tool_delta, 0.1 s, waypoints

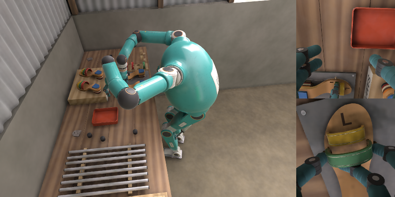R -217 900 1050, -3 100 0, 6 1 100, 39, tips 0 -36 145, 12 46 146, -12 -6 142. L -233 756 801, 1 100 0, -100 1 -7, 73, tips 0 46 145, 12 -44 146, -12 -44 147. Base. Camera 956, -3 71 71, 100 4 0

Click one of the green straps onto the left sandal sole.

R500500509500500500485t500511498i500485499m500500500 L500499500500500499499t500500500i500500500m500500500 B501500500
